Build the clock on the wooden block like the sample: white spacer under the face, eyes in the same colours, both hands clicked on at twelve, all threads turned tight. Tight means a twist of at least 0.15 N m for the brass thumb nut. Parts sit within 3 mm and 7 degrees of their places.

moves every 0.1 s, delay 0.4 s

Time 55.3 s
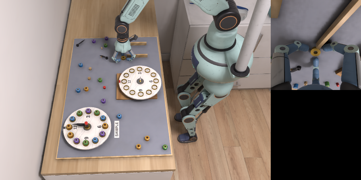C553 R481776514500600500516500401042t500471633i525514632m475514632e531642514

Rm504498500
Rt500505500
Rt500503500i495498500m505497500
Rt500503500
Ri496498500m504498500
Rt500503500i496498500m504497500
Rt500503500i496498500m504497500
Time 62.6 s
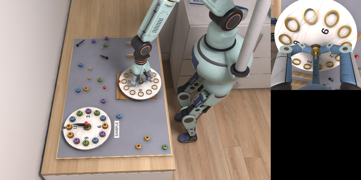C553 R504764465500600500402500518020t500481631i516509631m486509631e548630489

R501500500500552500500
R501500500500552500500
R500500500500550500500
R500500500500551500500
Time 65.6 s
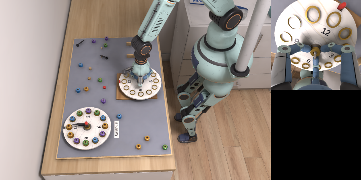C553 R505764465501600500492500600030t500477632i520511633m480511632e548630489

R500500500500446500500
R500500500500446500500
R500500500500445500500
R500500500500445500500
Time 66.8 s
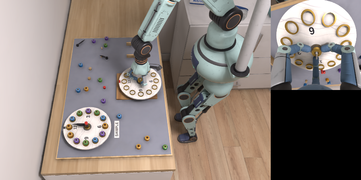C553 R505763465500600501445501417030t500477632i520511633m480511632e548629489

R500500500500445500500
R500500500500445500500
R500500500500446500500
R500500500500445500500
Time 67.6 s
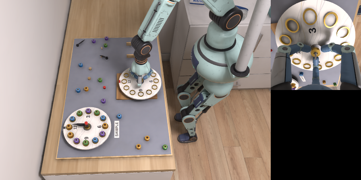C553 R505763465501600500587500451030t500477632i520511633m480511633e548629489

R500500500500484500500
R500500500500495500500
hold
hold
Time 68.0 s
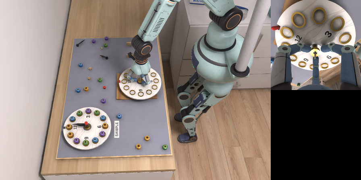C553 R505763465500600500598500519030t500477632i520511633m480511633e548629489

Rt500505500i496498500m504498500
hold
Rt500505500i495498500m504498500
Rt500498500i495497500m500499500
hold
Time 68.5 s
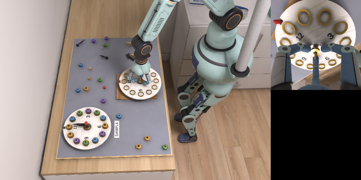C553 R505763465500600500596500528030t500477632i520511633m480511633e548629489

Rt500502498i498498498m504498498
Rt500507497i494496495m509495495
hold
R500500500500506500500t500506497i492496495m509495495
R500499500500516500500t500506497i492496495m509495495
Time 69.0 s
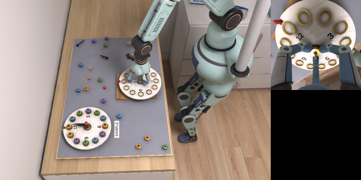C553 R505763465500600500596500528024t500478633i515509633m482510633e548629489

R500499500500530500500i491496494m509494494
R500500500500544500500
R500500500500552500500t500507496i490496493m510493493
R500499500500555500500t500508495i489496492m511493492
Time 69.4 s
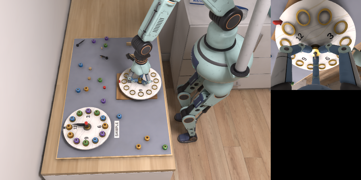C553 R505763465500600500597500524021t500480632i515508632m484510633e548629489

R500499501500556499500i488495492m512492491
R499500501500555499500t500508495
R499500501500555500500
R500500501500556500500
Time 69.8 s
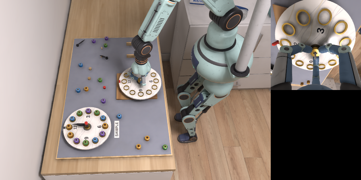C553 R505763465500600500594500466021t500481632i515508632m484510632e548629489

R500500501500555500500
R499500501500555500500
R499500501500556500500
R500500501500555500500
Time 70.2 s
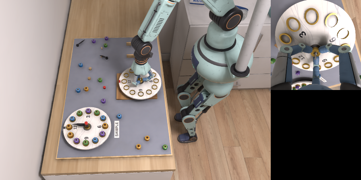C553 R505763465500600501537500407021t500481632i515508632m484510632e548630489

R500500502500555500500
R500500502500555500500
R500500502500556500500
R500500502500556500500i487495492
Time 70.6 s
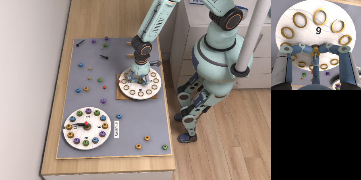C553 R505763465501600500456501410021t500481632i515508632m484510632e548630489

R501500502500555500500
R501500502500555500500
R501500502500555500500
R501500502500556500500
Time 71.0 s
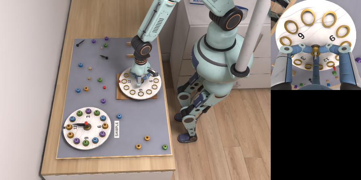C553 R505763465501600500404501472021t500481632i516508632m484510632e548630489

R501500501500555500500t500508495i486496492
R501500501500556500500
R501500501500556500500
R501500501500555500500
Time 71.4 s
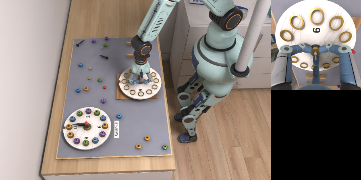C553 R504763465500600500415500553021t500481632i516508632m485510632e548630489

R501500501500555500500
R501500501500555499500
R501500501500549499500
R501499500500538500500
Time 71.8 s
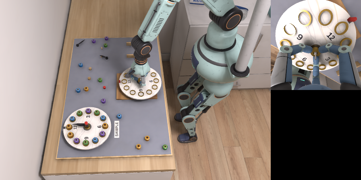C553 R504764465500600500482500598021t500481632i515508632m484510632e548630489

R501499500500523500500
R500499500500510500500
Ri486497492
hold
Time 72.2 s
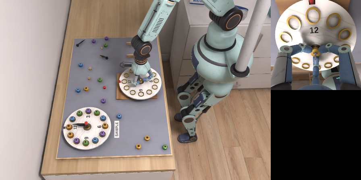C553 R505764465500600500558500582021t500481632i515508632m484510632e548630489

hold
hold
hold
hold
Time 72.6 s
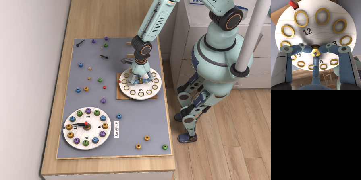C553 R505764465500600500574500567021t500481632i515508632m484510632e548630489

hold
Rt500504497i493498496m506496496
Rt500499500i499500500m501500500
Rt500498500i502501500m498501500
R501499500t500496500i504502500m497502500
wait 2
Ri502502500
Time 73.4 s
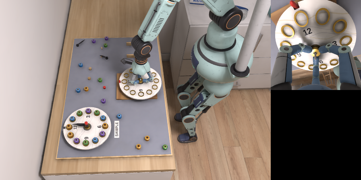C553 R505764465500600500574500568022t500480632i515509633m483510633e548630489

Rm499500500
R500500500500492500500
R500500500500479500500
R500500500500466500500
R500500500500454500500
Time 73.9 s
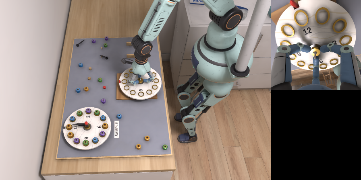C553 R505763465500600500574500568029t500477632i519511633m481512633e548629489

R500500500500448500500
R500500500500446500500
R500500500500445500500
R500500500500446501500
